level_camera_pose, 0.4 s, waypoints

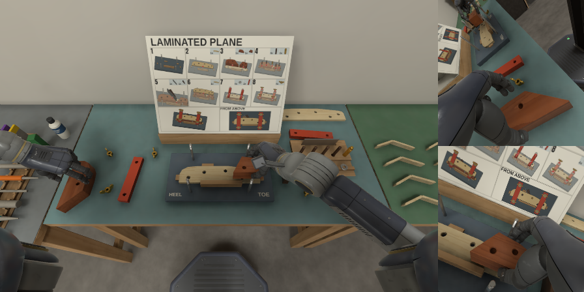R 104 576 296, -34 94 0, 0 0 100, 43, tips 15 19 124, 23 78 125, 7 75 126, -10 43 56, -22 42 50. L -444 600 267, 0 100 1, -100 0 0, 71, tips 15 -4 124, 24 -90 125, 7 -90 126, -10 -40 66, -21 -39 59. Base. Head 0 57. Camera 667, 0 84 54, 100 0 0
R526644324466594500500500600043t500500500i500500500m500500500r500500500l500500500 L389650317500600501400500500071t500500500i500500500m500500500r500500500l500500500 B500500500 E500500

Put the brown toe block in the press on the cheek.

R526647324464593500500500600029t502526493i499489499m499485496l501499500 L389657317500600501400500500072i500499500l500500499
